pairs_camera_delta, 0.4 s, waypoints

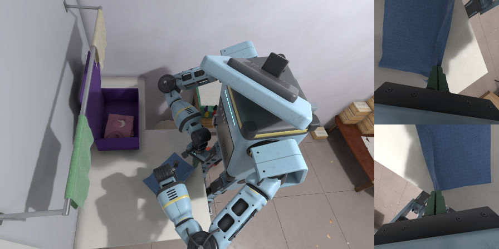R 43 207 1150, -10 73 67, -77 -48 41, 2. L -72 311 1059, 10 55 83, 77 48 -41, 1. Base. Camera 1139, 13 -55 -82

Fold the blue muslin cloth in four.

R: position x=-10 y=-8 z=+4 rotation rx=+0.6 ry=-0.2 rz=+0.3 grip=-2 | L: position x=-10 y=-7 z=+4 rotation rx=+0.4 ry=-0.4 rz=+0.3 grip=-1 | base forward=+0 left=+0 turn_left=+0.0
